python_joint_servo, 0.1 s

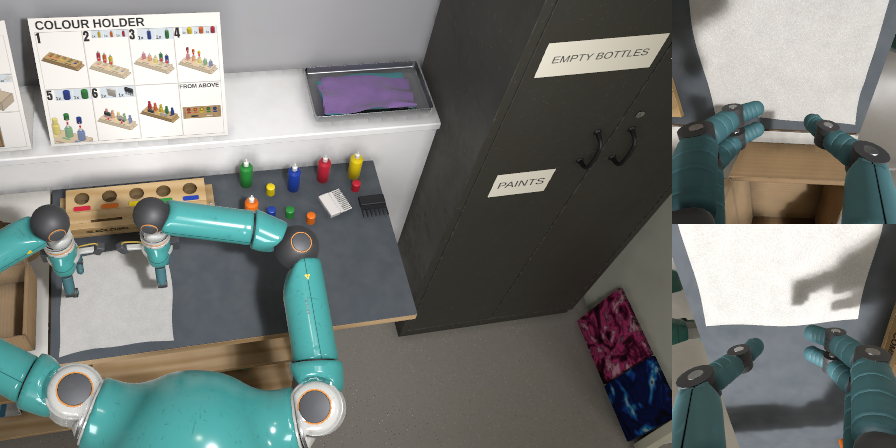R joints 141 25 -70 84 105 -99 79, 432 124 101, 2 1 -100, 97 22 2, 39, tips 0 -29 146, 12 28 147, -12 28 147. L joints 129 105 -68 126 -64 100 -113, 393 309 102, 1 0 -100, -98 -21 -1, 39, tips 0 28 146, 12 -27 147, -12 -27 147. Torso joints 272. Base. Camera -360 -127 1526, 55 -8 -83, 1 -99 11
right.servo_j([2.461, 0.437, -1.213, 1.465, 1.829, -1.729, 1.383])
right.gripper.move(0.039)
right.move_thumb(0.000, -0.029, 0.146)
right.move_index(0.012, 0.028, 0.147)
right.move_middle(-0.012, 0.028, 0.147)
left.servo_j([2.258, 1.826, -1.191, 2.205, -1.115, 1.749, -1.976])
left.gripper.move(0.039)
left.move_thumb(0.000, 0.028, 0.146)
left.move_index(0.012, -0.027, 0.147)
left.move_middle(-0.012, -0.027, 0.147)
torso.move(0.272)
base.move(0.000, 0.000, 0.000)

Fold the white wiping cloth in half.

right.servo_j([2.460, 0.439, -1.213, 1.466, 1.829, -1.728, 1.382])
right.move_thumb(0.000, -0.029, 0.145)
right.move_index(0.012, 0.027, 0.147)
right.move_middle(-0.012, 0.027, 0.147)
left.servo_j([2.258, 1.823, -1.191, 2.204, -1.116, 1.749, -1.974])
base.move(-0.006, 0.014, 0.000)
